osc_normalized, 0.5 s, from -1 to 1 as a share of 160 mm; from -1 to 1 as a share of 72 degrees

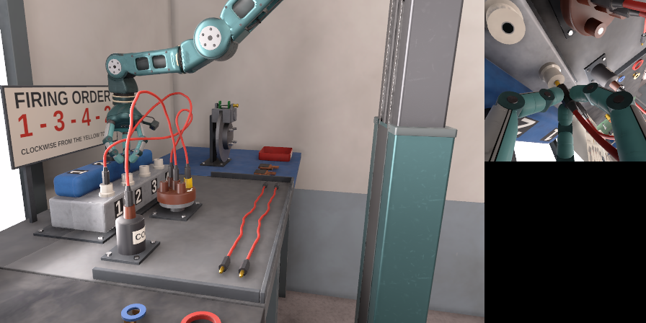R 549 37 940, -27 50 -82, -40 72 57, 12, tips 0 -11 150, 13 8 151, -14 8 151. Base. Camera 98 814 1130, 19 -96 -22, -98 -19 2

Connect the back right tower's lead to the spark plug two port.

[0.001, 0.001, -0.002, -0.121, -0.070, 0.002, 1.00, 0.000, 0.015, -0.007, 0.018, -0.019, 0.006, -0.019, -0.019, 0.001, 0.000, 0.000, 0.000]
